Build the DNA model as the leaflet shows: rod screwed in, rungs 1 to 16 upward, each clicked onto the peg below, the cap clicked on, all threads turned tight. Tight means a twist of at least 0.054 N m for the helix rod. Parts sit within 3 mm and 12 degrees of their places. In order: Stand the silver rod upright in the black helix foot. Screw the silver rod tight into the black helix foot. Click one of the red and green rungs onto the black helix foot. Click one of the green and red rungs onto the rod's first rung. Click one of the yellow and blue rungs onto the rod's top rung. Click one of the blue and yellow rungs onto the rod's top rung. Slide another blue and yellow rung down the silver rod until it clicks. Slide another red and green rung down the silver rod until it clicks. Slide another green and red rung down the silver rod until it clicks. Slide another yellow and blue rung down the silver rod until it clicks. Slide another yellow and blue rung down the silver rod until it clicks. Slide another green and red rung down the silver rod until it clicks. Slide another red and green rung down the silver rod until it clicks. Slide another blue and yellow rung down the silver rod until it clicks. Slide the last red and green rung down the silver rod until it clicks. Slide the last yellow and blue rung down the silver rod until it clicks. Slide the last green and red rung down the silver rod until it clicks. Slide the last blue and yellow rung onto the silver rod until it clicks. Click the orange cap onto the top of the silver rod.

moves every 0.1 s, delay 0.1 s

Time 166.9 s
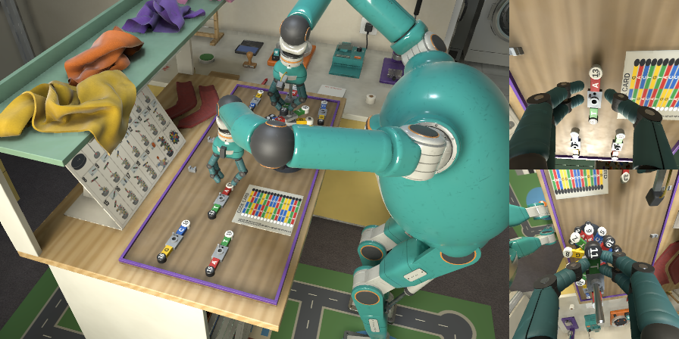C542 R521673512497599513407492535012t500485645i512515646m488515646e562602567 L479719485493600495592504462029t500524646i512478647m488477647e508637421

R500514500t500516493i500486495m500486494
R500507500t500506498i500495498m500495498
R500505500t500499500i500501500m500501500
Rt500498500i500502500m500502500
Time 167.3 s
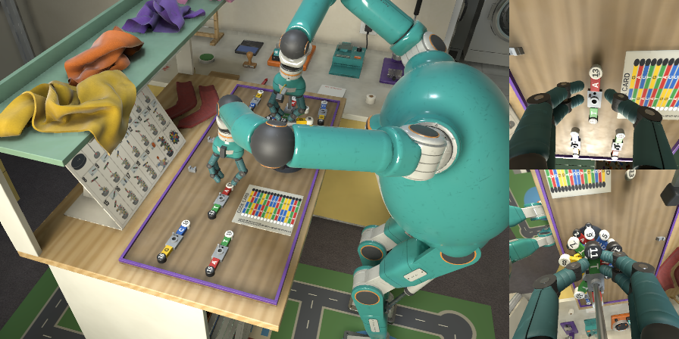C542 R521682512497599513407492535013t500485645i512515647m488515646e559606567 L479719485493600495592505462029t500524646i512478647m488477647e508637421

Rt500497500i500503500m500503500
Rt500496500i500504500m500504500
Rt500494500i500505500m500505500
hold
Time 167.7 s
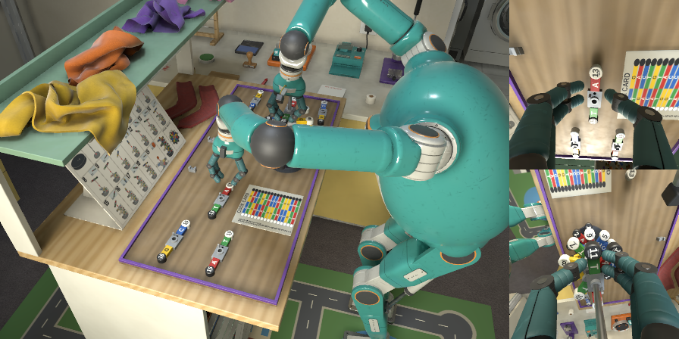C542 R521682512497599513407492535022t500480645i512520647m488519646e559606567 L479719485493600495592505462029t500524646i512478647m488477647e508637421

R500497500
R500489500
R497485505501500498500m500501500
R491490519506499492500
